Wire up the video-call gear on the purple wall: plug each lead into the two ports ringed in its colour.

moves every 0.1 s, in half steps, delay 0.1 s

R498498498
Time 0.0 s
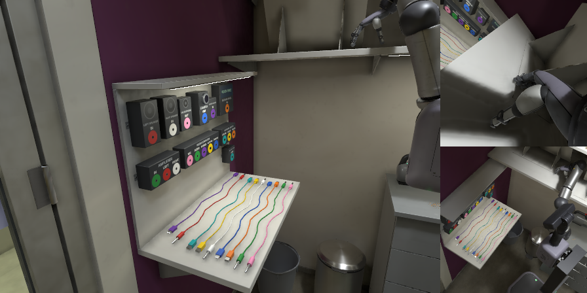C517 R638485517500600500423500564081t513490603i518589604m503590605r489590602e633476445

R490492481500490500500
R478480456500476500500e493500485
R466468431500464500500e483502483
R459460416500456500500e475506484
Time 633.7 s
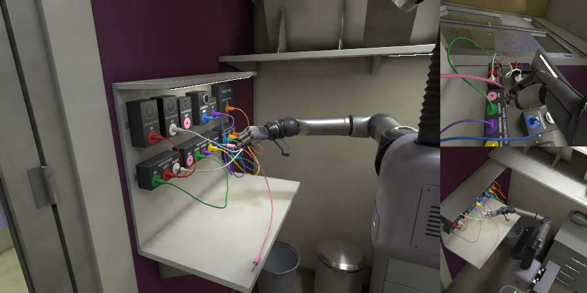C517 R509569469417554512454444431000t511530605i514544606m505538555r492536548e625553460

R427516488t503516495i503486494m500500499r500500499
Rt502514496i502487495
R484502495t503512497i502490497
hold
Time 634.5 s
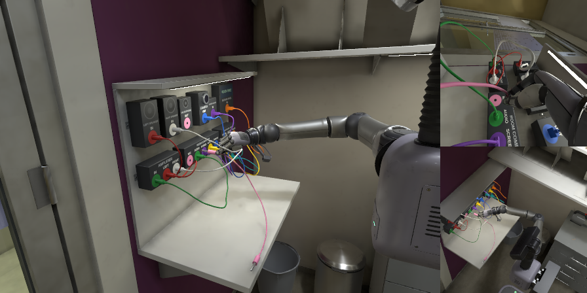C517 R494572467416553509457442431000t511529606i515543605m505538554r492536548e612553464

hold
R502498496
hold
hold
hold
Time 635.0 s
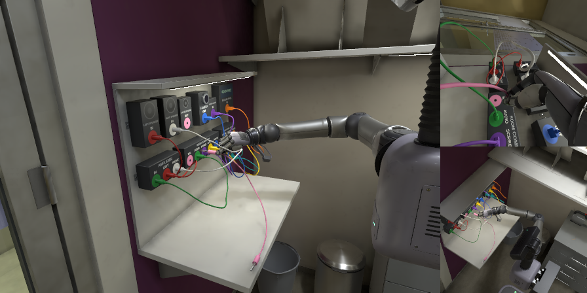C517 R495572467416553509457442431000t511529606i515543605m505538555r492536548e612553463

R500498498
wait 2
R489506491
R479516486
R470524479
R466526477498500500500
R464526477
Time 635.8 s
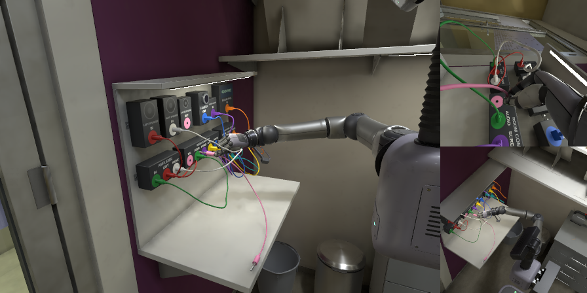C517 R492574465416553509457442431000t511529606i515543605m505538555r492536548e610554464

R466524477
R475520482
hold
hold
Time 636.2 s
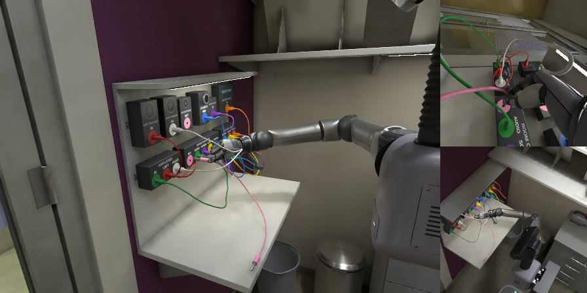C517 R487578462416553508457442431000t511529606i515543605m505538555r492536548e605555464

hold
hold
hold
R496500502
R491502507
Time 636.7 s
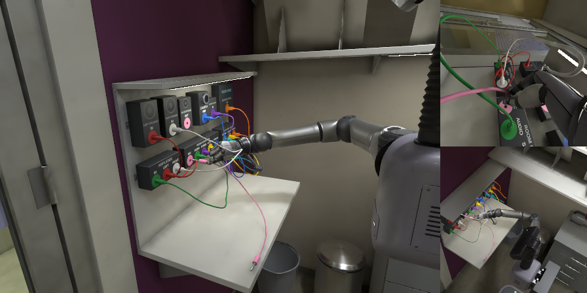C517 R487579462416553508457442431000t511529606i515543605m505538555r492536548e604555464

R491504509
R491504509e490512499
R492502505e492512499
R492500503e494508499
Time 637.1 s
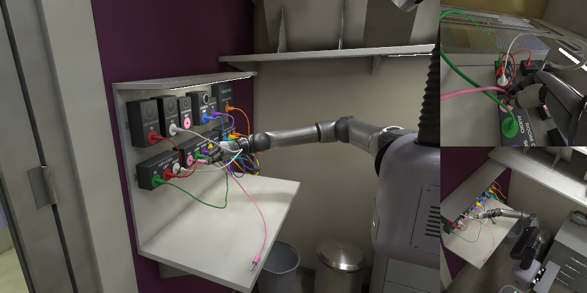C517 R485580463416553508457442431000t511529606i515543605m505538555r492536548e603556464

R490496497
R489492493
R491492491
hold
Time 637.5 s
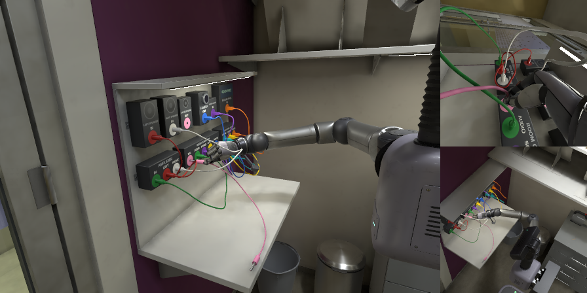C517 R484579463416553508457442431000t511529606i515543605m505538555r492536548e602557464

hold
hold
hold
R492496495t502516495i501488495
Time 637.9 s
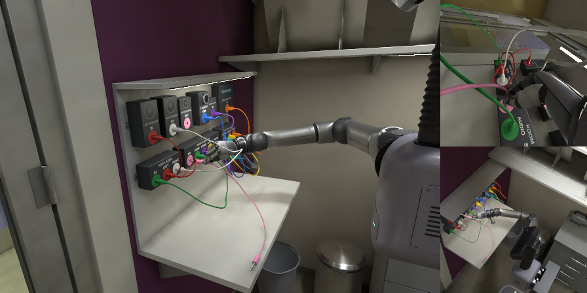C517 R483579463416553508457442431000t511529606i515543605m505538555r492536548e601557464

R484492495m500500499r500500499
R474492498t503517495i502487495
R467494507m500500498
R461496515t502520494i502486494
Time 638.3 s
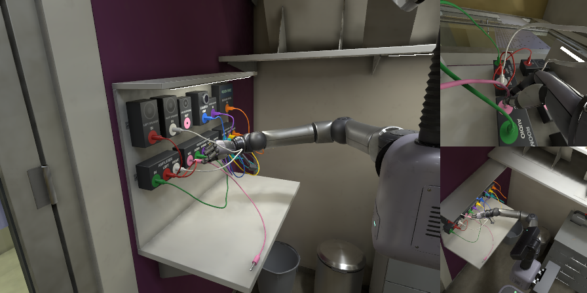C517 R481578462416553508457442431000t512528606i514541605m505538554r492536547e600556464

R456498520t502523492i503484493
R454498522t501525491i503482491
R454500524t500527490i503480490
R460500521t501529488i504478488
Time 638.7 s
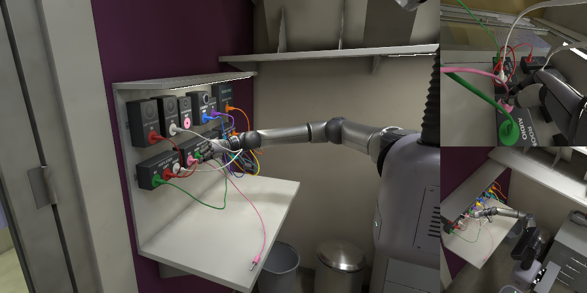C517 R477578464416553508457442431000t515528606i515541605m505538553r492536547e594556464

Rt500531488i504478488
Rt499531487
hold
hold
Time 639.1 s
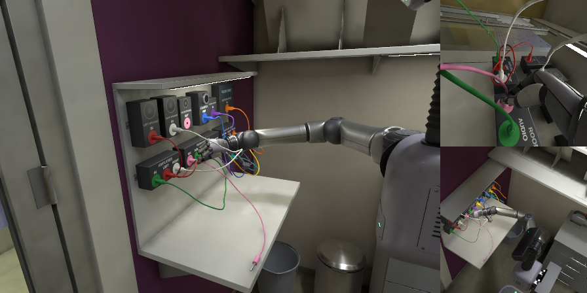C517 R476577464416554507457442431000t517526607i515539604m505538553r492536547e591556463

R487506509
R500510498i504481489
R504512496t498524491i502488494m500500502r500500501
Rt497509496i500504499m500500505r500499504
Rt497497498i498514501m500499509
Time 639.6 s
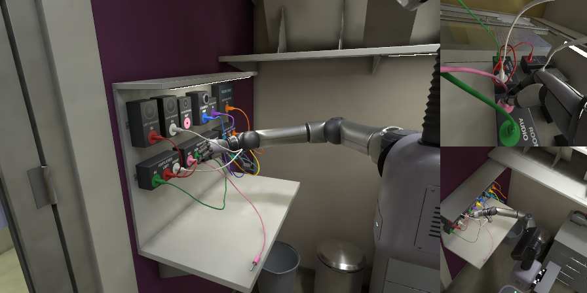C517 R477578464416553508457442431000t516528606i514540605m505538553r492536547e593557464

Rt498494498i498515500r500498506
Rt498492499i498514500m500500502r500499505
Ri499507500m500500502
Rt499498500i499501500
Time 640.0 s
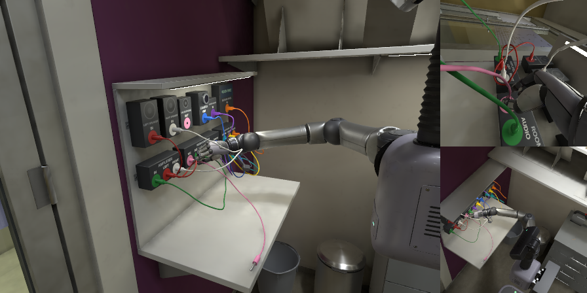C517 R476579464416553508457442431009t513525604i513554605m505537561r492534554e594557464

R504496496i500499501
R518486498t500501501
R538474499i500499500
R560464507i500499500
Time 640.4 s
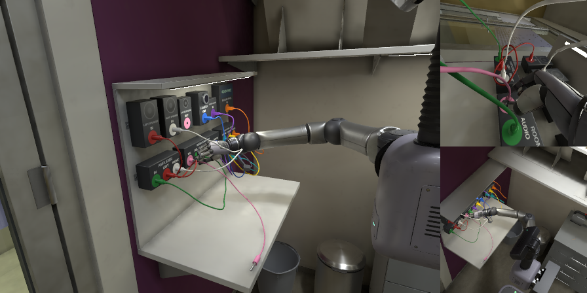C517 R477579464416553508457442431012t512522604i513556606m505536562r492534555e595557464

R575458510
R591458518
R601458521
R613466520
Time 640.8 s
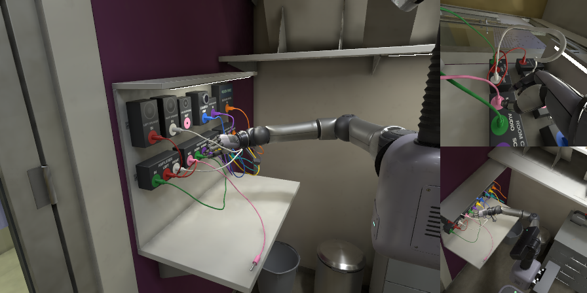C517 R487573466416553509457442431011t512523605i513556606m505537562r492534555e605554464

R621472512
R632480503
R641486494
R648492484
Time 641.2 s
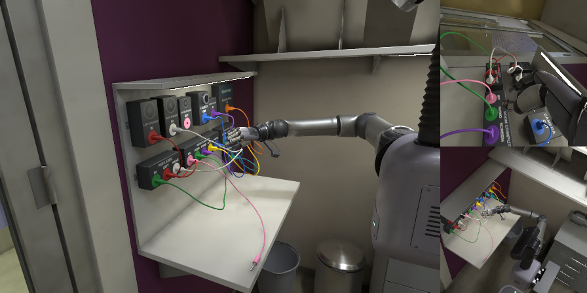C517 R505569469416553509456442431011t512523605i513556606m505537562r492534555e621553461

R649498475498500500500t500502500i500498500
R632516457492500499500e617508426
R608536439484502497500
R564558431472502494500
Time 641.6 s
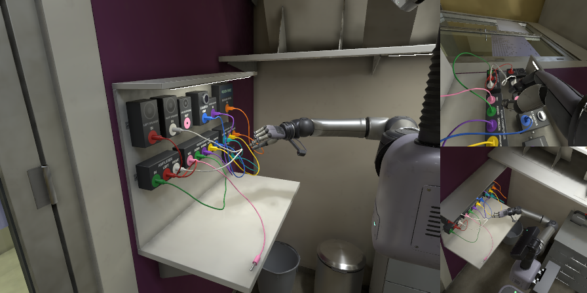C517 R530569465416553508456440433008t512525605i513554606m505537562r492534555e645555449

R526574432463504491500
R499578440455504490500
R487574445451504488500
R486566447449506488500
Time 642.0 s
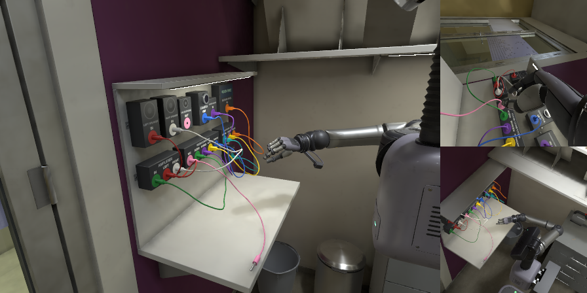C517 R535578456418557501453432443008t512525605i513554606m505537562r492534555e649556445

R486558447449506486500
R488552449451506486500
R488546449451506486500
R490540453451506484500
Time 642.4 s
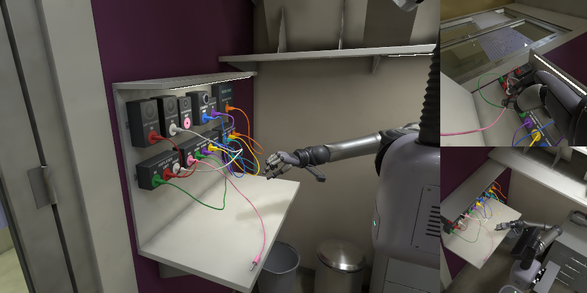C517 R534588448421560488447423465008t512525605i513554606m505537562r492534555e648558446

R490538453451506484500
R490536455451506482500
R490534455451506482500
R488534455452506480500e483500515
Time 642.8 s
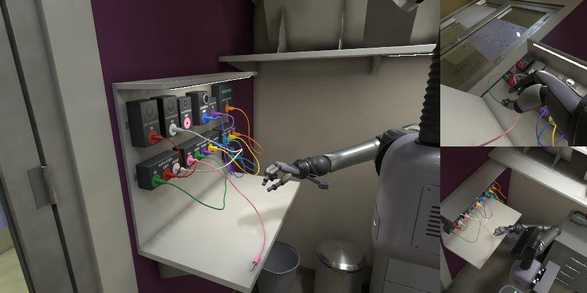C517 R532594440426562474439422487008t512525605i513554606m505537562r492534555e647560447

R488532457454506478500e483500515
R488534457454504476500
R487534459456504474500
R487536459456504472500
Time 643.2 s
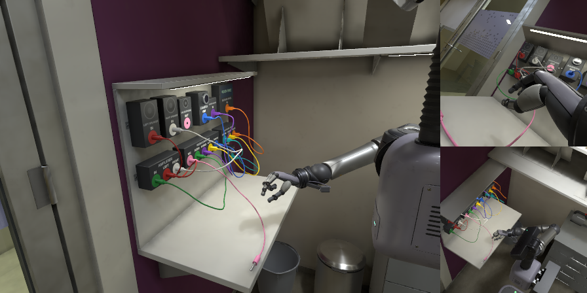C517 R531599433432562461431428508008t512525605i513554606m505537562r492534555e644561450

R487536461456506470500
R487538461458506470500
R487540463461506469500t500497500i500503500
R487544465461504467500
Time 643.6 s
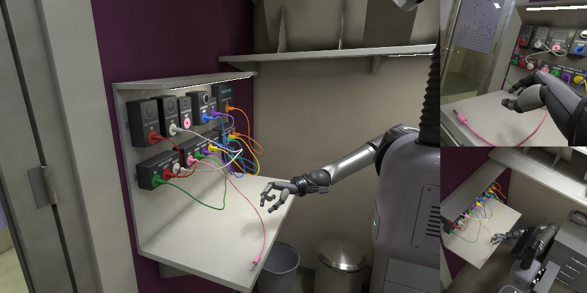C517 R530605427440560448422443525008t512525605i513554606m505537562r492534555e640561452

R487546467463504465500
R486548471463504463500
R486550473465504463500
R488554477467506463500e410450541
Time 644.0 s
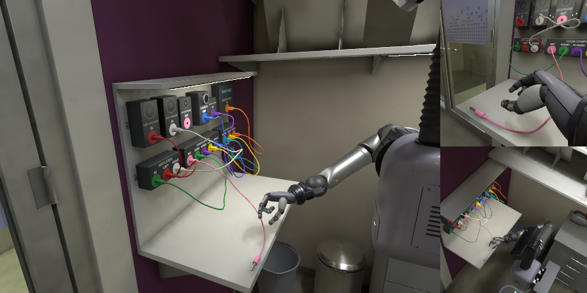C517 R528611422449559437414464536012t512522605i513556606m505537562r492534555e634561456

R486558481469508463500
R484554479473508466500e393456533
R482548474476506470500e402470524
R486532479484504479500
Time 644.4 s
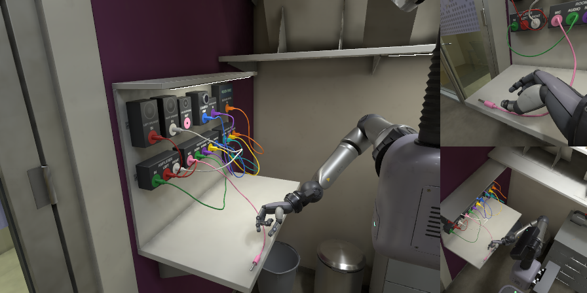C517 R526621418459556428410491544012t512522605i513557606m505537562r492534555e615552463

hold
hold
hold
hold
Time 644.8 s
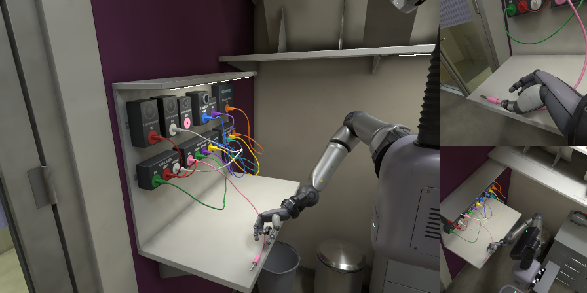C517 R525624416462554425411499545012t512522605i513557606m505537562r492534555e611552464

hold
R488508481500504498500t500505499i500497499
R477518466502506498500t501509498i501492498m500500498r500500499
R470528457502508498500t500503499i500498499m500500499r499500500
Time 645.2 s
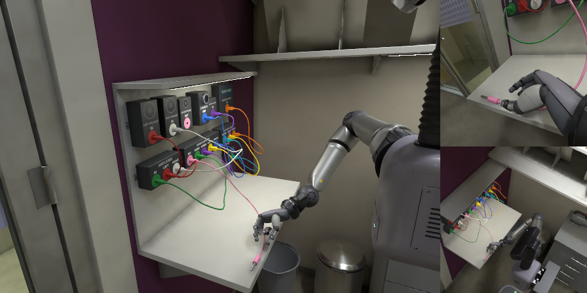C517 R524624415462554425411500546009t512524604i513555605m505537562r492534555e610551464

R471534461t500505499i500496499m500500499r500500499
R480534472t501507498i501494498m500500497r500500497
R491530483t501508498i501492498m500500498
R499522490t500502499i500498499r500500499
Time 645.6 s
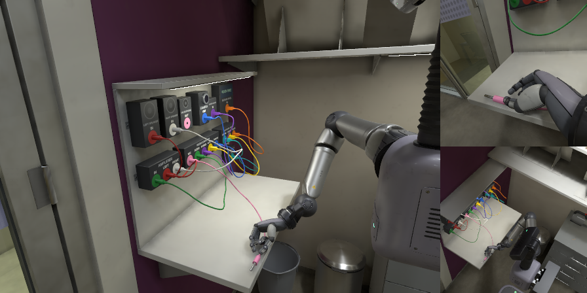C517 R520630409460555427412500548000t513533602i514547603m505537559r492534553e594552464

R505512492t499491502i499508502m500500502r500500502
R509506493t499485503i499514503r500500503
R509500493t499493502i499505502
R504496494m500500502r500500502
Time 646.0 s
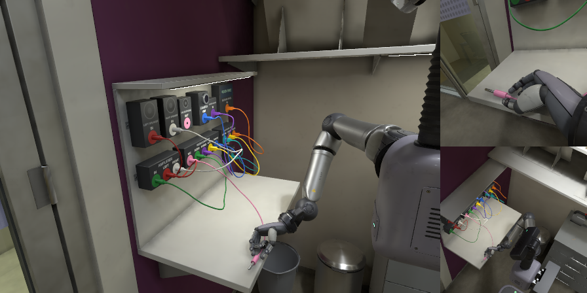C517 R521631409459555427413499548010t513524604i513556605m505537561r492534555e593553464

R500492498
R494488501i500499500
R490488503
R492498503
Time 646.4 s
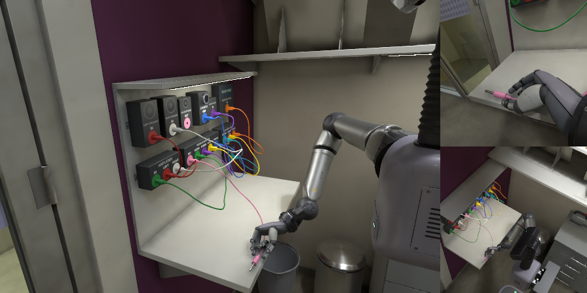C517 R521630408460555427412500548008t513525604i513554605m505537562r492534556e593552464

R496508502t500496500i500505500
R502512496t500495500e498510502
R506508495e504508500
Re506506501
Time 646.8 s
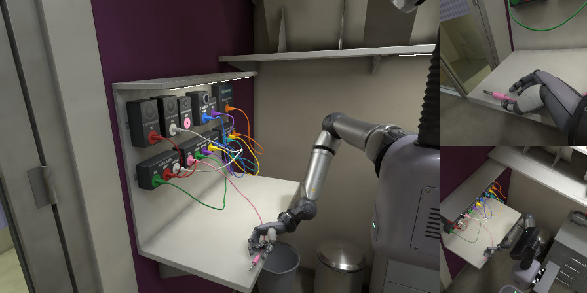C517 R520631409460555427412500548013t513521604i513558605m505537563r492534556e593552464

R504500494
R499500490500502498500r500500499
R493500483
R490500479
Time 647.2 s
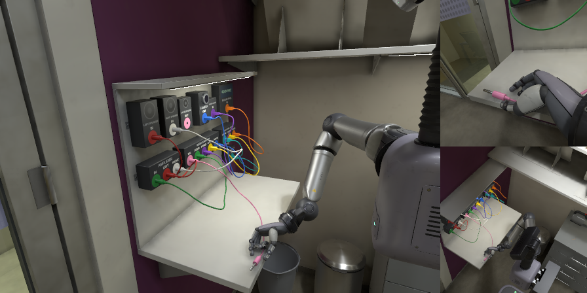C517 R521631408459556427413500549015t513520604i513559605m505537563r491534556e593553464

R488502477
R490504481
hold
R497506492
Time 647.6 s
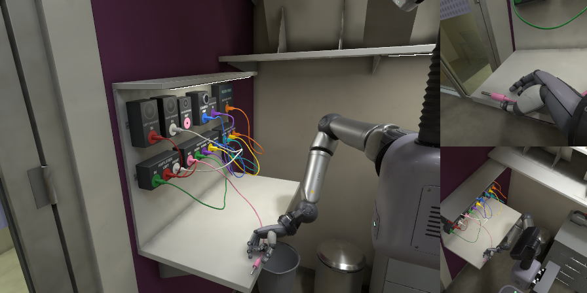C517 R519631405459556428413500549015t513520604i513559605m505537563r491534555e589553463

hold
Rr501500501
Rt500505500i500496500r500500501
hold
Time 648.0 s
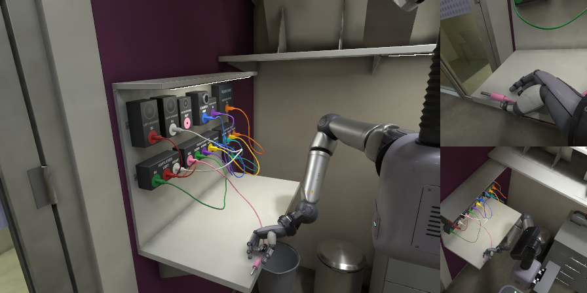C517 R519631405459556428413499549015t513520604i513558605m505537563r492534555e588553463

Rt500505500i500496500
Rt500504500i500495500
Rt500504500
Rt500504500i500495500
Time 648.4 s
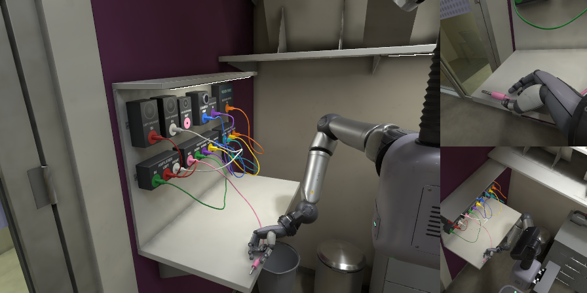C517 R519631405459556428413499549006t513526605i513552605m505537563r491533555e588553463

Rt500504500i501495500
R498504496t500505500i501495500
Rt500505500i501495500
Rt499499500i500495500
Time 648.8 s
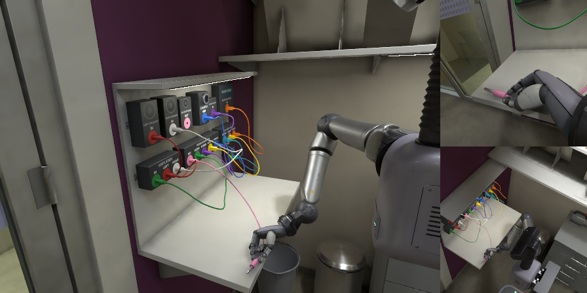C517 R519631405459556428413500549000t513530605i514548606m505537563r491533555e588553463

Rt500503499i500497499
Rt500509497i501492497m500500499r500500499
Rt501514496i502488495m500500497r501500497
Rt501516495i502488495
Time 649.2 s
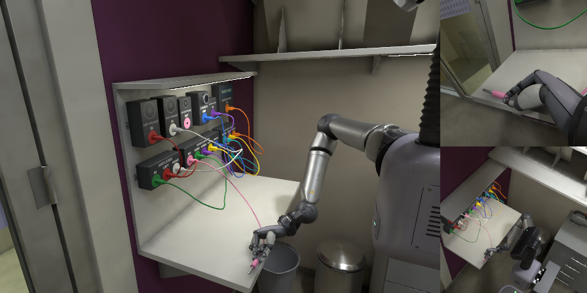C517 R519631405459556428413500549000t513530605i514544606m505537562r491533555e588553463

R501500494m500500497
R501492494t501515496i502491497m500500497r500500498
R501480494t501514497i501493498r500500498e500480500
R500464496e496462498
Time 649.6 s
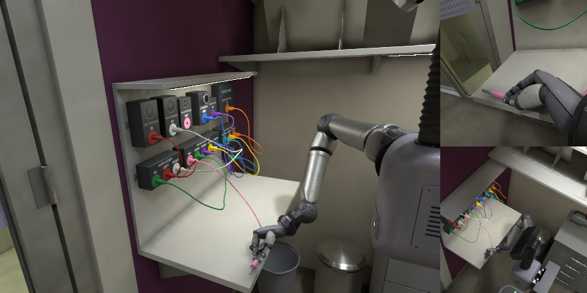C517 R519630405459556428413500549000t512533605i515541605m505537558r492534552e589552463

R500462498i501493497m500500498r500501498e496458498
Rt502511497i501492497e496468498
Rt503513496i502490496m500500498r500501498
Rt502503500i499502501r500501499
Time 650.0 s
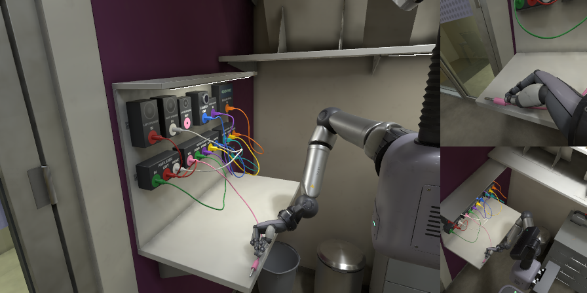C517 R519626405459556428413500549000t510534605i515540604m505537556r492534550e588548463

Rm500500502r500500502
Rt502502499m500500504r500499504
Rt502506498i499497499m500500505r500499504
hold
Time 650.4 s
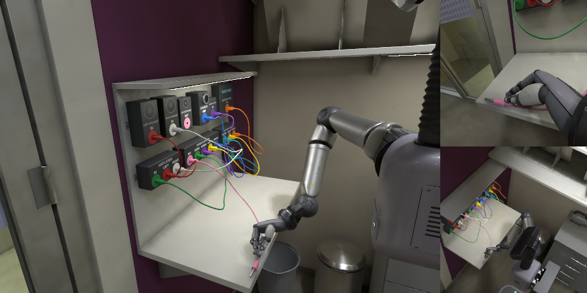C517 R519626405459556427413500549000t510534605i514542605m505537558r492534552e588547463

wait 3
Rt503505498i501498499
hold
Rt502504498
Rt502502499i500501500r500500501
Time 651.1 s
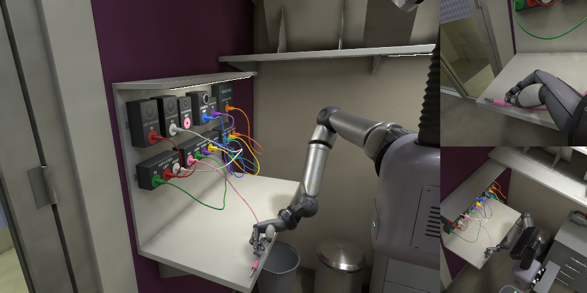C517 R519626405459556427413500549000t511534605i515542605m505537561r492534553e588547463

Rm500500501
Rr500500501
Rt502504499i500501500r500500501
hold
hold
hold
hold
hold
Ri500502500
hold
hold
hold
hold
hold
hold
hold
Rt501503499
hold
hold
Rt501504499
Ri500501500r500500499
hold
hold
Ri500502500
Rt502503499
hold
hold
Ri500501500
Rt501504499
Rm500500499
hold
Rt501503499i500502500
hold
hold
hold
Rt501504499
hold
hold
hold
hold
hold
hold
hold
hold
hold
hold
hold
hold
hold
Rt501503499
hold
hold
hold
hold
Ri500501500
hold
hold
Ri500502500
Ri500502500
Ri500502500
Ri500502500
Ri500502500
Ri500502500
Ri500502500
Ri500502500
Ri500502500
Ri500502500
Ri500502500
Ri500502500
Ri500502500
Ri500502500
Ri500502500
Ri500502500
Ri500502500
Ri500502500
Ri500502500
Ri500502500
Ri500502500
Ri500502500
Ri500502500
Ri500502500
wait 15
Rt501501500i500504501
Rt501494500i499510502m500500501r500500501
Rt501490500i499515501m500500502
Rt501491500i498514501
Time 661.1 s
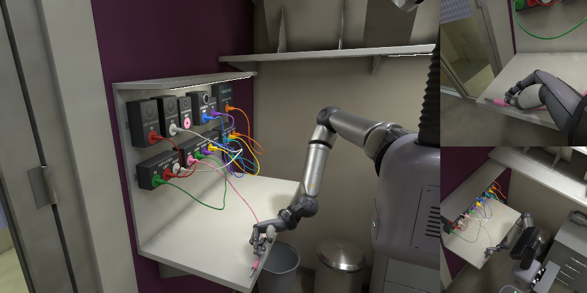C517 R519626405459556427413500549000t511531604i516544606m505537561r492534554e588547463

Ri498508499r500500501
Rt501498500
Rt501500500
Rt501498500i500503500
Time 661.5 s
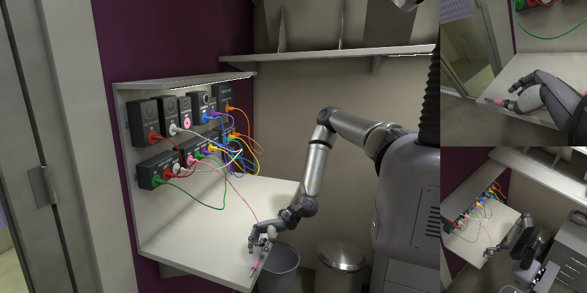C517 R519626405459556427413500549010t512523604i513555606m505537562r492534556e588547463

R497502488502494500500i499503500
R494508477502490500500i499502500
R492518471502488500500
R492526473
R494528479
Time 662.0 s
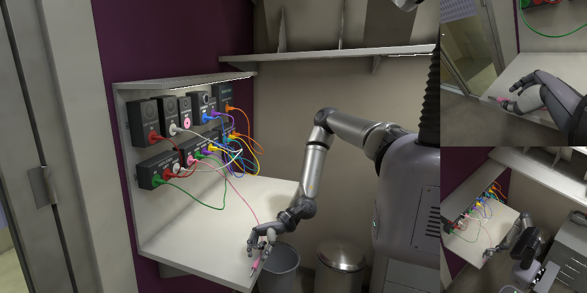C517 R519627402463556426411500545013t512522604i513557606m505537562r492534556e585547462

R495528486
R495520490
hold
hold
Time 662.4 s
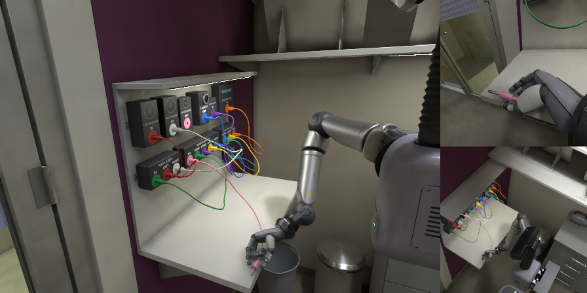C517 R518631400463556426410500544013t512522604i513557606m505537562r492534555e580551461

Ri500499499
R500504496
Rt500503500i500496500
Rt500505500
Ri500496500
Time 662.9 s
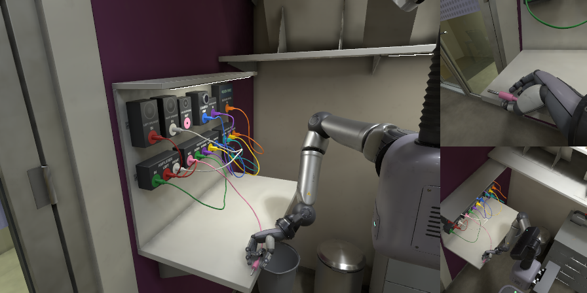C517 R518631400463557426410499544012t512522604i513556605m506537562r492534555e580551461

Rt500504500i500494500
Rt500504500i501495500
Rt500504500i501495500
Rt500503499
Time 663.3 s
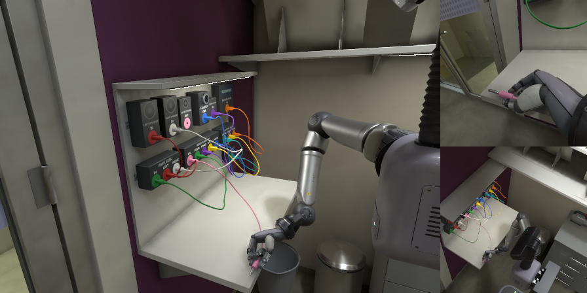C517 R518631400463557426410499544005t513527605i513551606m505537562r492534555e580551461

Rt501508498i501491497m500500498r500500499
Rt501512496i502486495m500500497r500500497
Rt501513496
Rm500500497
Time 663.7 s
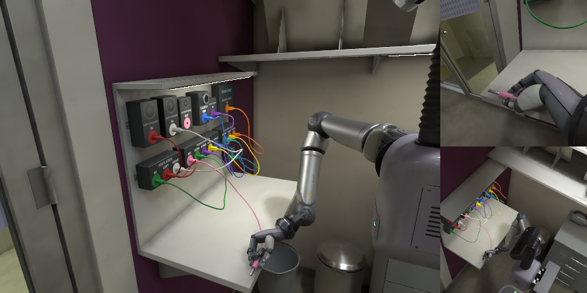C517 R518631400463557426410499544003t513527604i513549606m506537560r491534554e580551461

R502496496r500500498
R502486496m500500497r500500498
R502472498r500500498e508476501
R500460498t501509498i502491497m500500497r500500498e500456498
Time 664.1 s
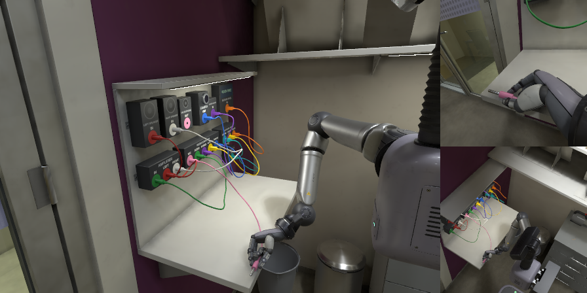C517 R518631400464557426410500544003t512527604i513549606m506537558r491534552e580550461

R500464498t501506498i501494498r500500498e496460496
Rr500501498
hold
Rr500501500
